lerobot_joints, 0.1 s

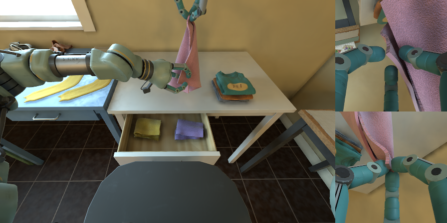R joints 128 16 -94 71 141 -112 71, 582 -68 1185, 40 4 -91, 85 36 39, 4, tips 0 -11 145, 12 1 144, -5 5 143. L joints 96 34 -93 117 72 -36 -31, 520 -60 998, 38 -79 -47, 83 52 -19, 20, tips 0 19 145, 14 -9 145, -16 -9 145. Torso joints 262. Base. Head 0 49. Camera 104 1 1294, 66 0 -75, 0 -100 0
{"right_j1.pos": 128.1, "right_j2.pos": 15.9, "right_j3.pos": -94.5, "right_j4.pos": 71.2, "right_j5.pos": 141.0, "right_j6.pos": -112.5, "right_j7.pos": 70.8, "right_grip.pos": 3, "right_thumb_x.pos": 0.0, "right_thumb_y.pos": -11.3, "right_thumb_z.pos": 144.9, "right_index_x.pos": 11.9, "right_index_y.pos": 0.9, "right_index_z.pos": 144.3, "right_middle_x.pos": -5.1, "right_middle_y.pos": 4.5, "right_middle_z.pos": 143.2, "left_j1.pos": 96.4, "left_j2.pos": 34.2, "left_j3.pos": -93.3, "left_j4.pos": 116.8, "left_j5.pos": 72.1, "left_j6.pos": -36.4, "left_j7.pos": -31.4, "left_grip.pos": 14, "left_thumb_x.pos": 0.0, "left_thumb_y.pos": 19.4, "left_thumb_z.pos": 145.4, "left_index_x.pos": 14.4, "left_index_y.pos": -8.7, "left_index_z.pos": 145.2, "left_middle_x.pos": -15.8, "left_middle_y.pos": -9.0, "left_middle_z.pos": 145.4, "t1.pos": 261.6, "forward.pos": 0.0, "left.pos": 0.0, "turn_left.pos": 0.0, "pan.pos": 0.1, "tilt.pos": 48.7}

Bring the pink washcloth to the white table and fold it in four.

{"right_j1.pos": 128.2, "right_j2.pos": 15.8, "right_j3.pos": -94.5, "right_j4.pos": 71.2, "right_j5.pos": 141.0, "right_j6.pos": -112.5, "right_j7.pos": 70.8, "right_grip.pos": 0, "right_thumb_x.pos": 0.0, "right_thumb_y.pos": -3.3, "right_thumb_z.pos": 140.6, "right_index_x.pos": -3.4, "right_index_y.pos": -2.3, "right_index_z.pos": 136.8, "right_middle_x.pos": 3.1, "right_middle_y.pos": -2.1, "right_middle_z.pos": 136.7, "left_j1.pos": 96.4, "left_j2.pos": 34.3, "left_j3.pos": -93.3, "left_j4.pos": 116.7, "left_j5.pos": 72.2, "left_j6.pos": -36.3, "left_j7.pos": -31.6, "left_grip.pos": 12, "left_thumb_x.pos": 0.0, "left_thumb_y.pos": 18.8, "left_thumb_z.pos": 145.2, "left_index_x.pos": 12.2, "left_index_y.pos": -6.6, "left_index_z.pos": 144.3, "left_middle_x.pos": -13.2, "left_middle_y.pos": -8.0, "left_middle_z.pos": 144.3, "t1.pos": 261.6, "forward.pos": 0.0, "left.pos": -0.1, "turn_left.pos": 0.0, "pan.pos": -0.1, "tilt.pos": 48.7}
